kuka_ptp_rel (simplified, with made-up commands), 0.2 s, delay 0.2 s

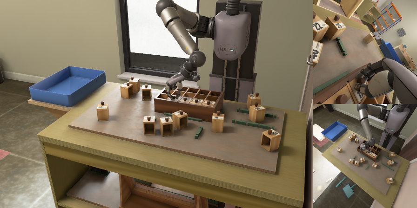R joints 125 24 40 110 -91 -81 145, 471 -155 98, -2 -3 -100, 32 -95 2, 10, tips 12 26 104, 20 48 105, 5 49 105, -8 37 47. Torso joints 765. Base. Camera 1660 297 721, -81 -37 -46, -40 92 -3

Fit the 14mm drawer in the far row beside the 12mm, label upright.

PTP_REL {A1 4.51, A2 5.12, A3 -0.75, A4 3.83, A5 -0.18, A6 -1.83, A7 -1.52}
GRIP(21.6)
SET_thumb({thumb_x 0.0, thumb_y 1.3, thumb_z -0.1})
SET_ring({ring_x 0.0, ring_y 0.0, ring_z 2.0})
